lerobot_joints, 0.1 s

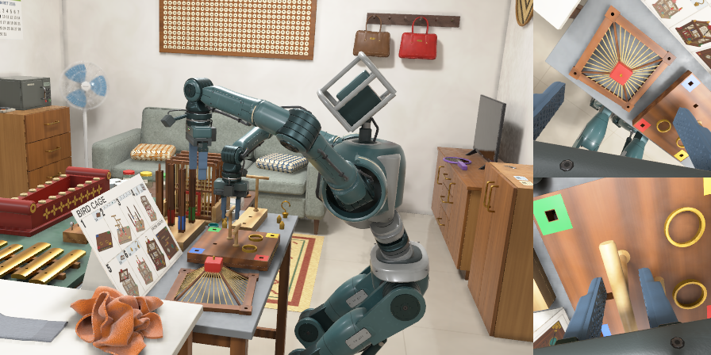R joints 110 16 -113 93 -71 73 -19, 451 -31 125, 0 0 -100, -100 0 0, 34. L joints 147 45 -130 80 -55 101 -126, 460 330 362, 0 0 -100, 48 -88 0, 110. Torso joints 261. Base. Camera 55 1657 689, 16 -96 -24, -98 -17 5
{"right_j1.pos": 110.2, "right_j2.pos": 16.0, "right_j3.pos": -112.5, "right_j4.pos": 93.4, "right_j5.pos": -70.8, "right_j6.pos": 73.2, "right_j7.pos": -19.1, "right_grip.pos": 31, "left_j1.pos": 146.6, "left_j2.pos": 45.1, "left_j3.pos": -130.1, "left_j4.pos": 80.4, "left_j5.pos": -55.0, "left_j6.pos": 101.1, "left_j7.pos": -126.4, "left_grip.pos": 100, "t1.pos": 260.9, "forward.pos": 0.0, "left.pos": 0.0, "turn_left.pos": 0.0}

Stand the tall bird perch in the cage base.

{"right_j1.pos": 110.5, "right_j2.pos": 16.1, "right_j3.pos": -112.3, "right_j4.pos": 93.4, "right_j5.pos": -70.7, "right_j6.pos": 73.4, "right_j7.pos": -19.1, "right_grip.pos": 31, "left_j1.pos": 146.6, "left_j2.pos": 45.1, "left_j3.pos": -130.1, "left_j4.pos": 80.4, "left_j5.pos": -55.0, "left_j6.pos": 101.1, "left_j7.pos": -126.4, "left_grip.pos": 100, "t1.pos": 261.0, "forward.pos": -0.2, "left.pos": 0.0, "turn_left.pos": 0.0}
